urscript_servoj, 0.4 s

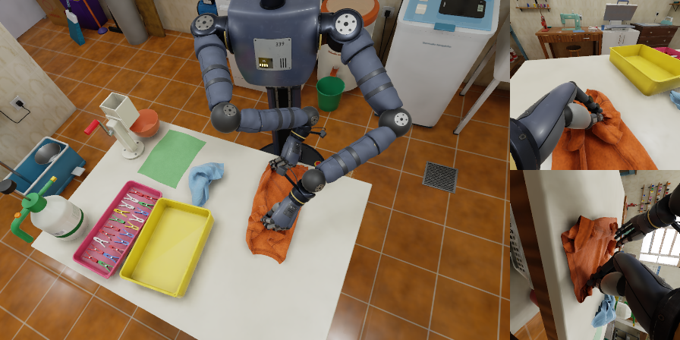R joints 77 -15 -120 99 51 -115 94, 358 22 910, 8 -70 -71, 98 18 -6, 0, tips 12 52 122, 22 47 125, 1 53 127, -13 47 122, -27 49 109. L joints 56 34 -78 89 54 -28 60, 589 8 931, -7 -61 -79, -98 19 -6, 0, tips 15 -39 126, 21 -51 126, 8 -50 126, -12 -47 121, -27 -49 109. Torso joints 777. Base. Camera 968 147 1879, -51 -18 -84, -15 98 -12
servoj([1.3371, -0.2691, -2.0992, 1.7214, 0.8870, -2.0117, 1.6367]) # right
rq_move(255) # right
set_thumb([0.012, 0.052, 0.122]) # right
set_index([0.022, 0.047, 0.125]) # right
set_middle([0.001, 0.053, 0.127]) # right
set_ring([-0.013, 0.047, 0.122]) # right
set_little([-0.027, 0.049, 0.109]) # right
servoj([0.9836, 0.5991, -1.3683, 1.5517, 0.9412, -0.4883, 1.0510]) # left
rq_move(255) # left
set_thumb([0.015, -0.039, 0.126]) # left
set_index([0.021, -0.051, 0.126]) # left
set_middle([0.008, -0.050, 0.126]) # left
set_ring([-0.012, -0.047, 0.121]) # left
set_little([-0.027, -0.049, 0.109]) # left
set_torso([0.777])
set_base([0.000, 0.000, 0.0000])

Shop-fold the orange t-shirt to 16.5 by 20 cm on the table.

servoj([1.3292, -0.2857, -2.0954, 1.7063, 0.8892, -2.0180, 1.6356]) # right
set_thumb([0.019, 0.080, 0.107]) # right
set_index([0.019, 0.031, 0.116]) # right
set_middle([0.005, 0.039, 0.120]) # right
set_little([-0.028, 0.049, 0.109]) # right
servoj([1.0247, 0.6051, -1.3942, 1.4963, 1.0639, -0.4577, 0.9517]) # left
rq_move(254) # left
set_thumb([0.020, -0.078, 0.105]) # left
set_index([0.019, -0.028, 0.115]) # left
set_middle([0.005, -0.039, 0.120]) # left
set_little([-0.027, -0.050, 0.109]) # left
set_base([0.000, 0.000, -0.0002])
